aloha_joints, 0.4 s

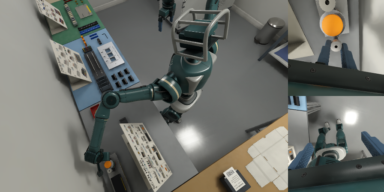R joints 153 35 -111 102 -38 99 -118, 324 -139 1352, 0 0 -100, 0 -100 0, 110. L joints 122 51 101 73 58 64 -159, 108 737 1027, 0 0 -100, 70 72 0, 24. Torso joints 488. Base. Camera -145 578 2004, 32 -31 -90, -75 -66 -5
[2.126, 0.883, 1.754, 1.281, 1.011, 1.122, -2.771, 0.22, 2.675, 0.615, -1.929, 1.788, -0.655, 1.730, -2.060, 1.00, 0.488, 0.000, 0.000, 0.000]

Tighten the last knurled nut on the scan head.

[1.996, 0.869, 1.738, 1.278, 1.137, 1.201, -1.858, 0.31, 2.675, 0.615, -1.929, 1.788, -0.655, 1.730, -2.060, 1.00, 0.488, 0.000, 0.000, 0.000]
